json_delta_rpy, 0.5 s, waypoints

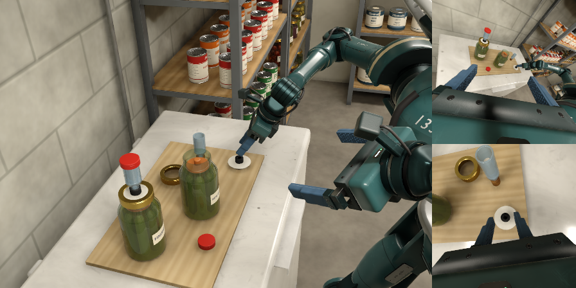R 428 -310 75, 53 -11 -84, -21 -98 -1, 42. L 332 206 401, 55 -72 -43, -68 -68 27, 110. Base. Camera 465 723 797, 3 -82 -57, -100 0 -5

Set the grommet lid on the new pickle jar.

{"right": {"position": {"x": 9.6, "y": -2.6, "z": -36.6}, "rotation": {"roll": -0.5, "pitch": -0.4, "yaw": 0.0}}, "left": {"position": {"x": 0.2, "y": -0.1, "z": -0.1}}, "base": {"forward": 0.0, "left": 0.1, "turn_left": 0.0}}
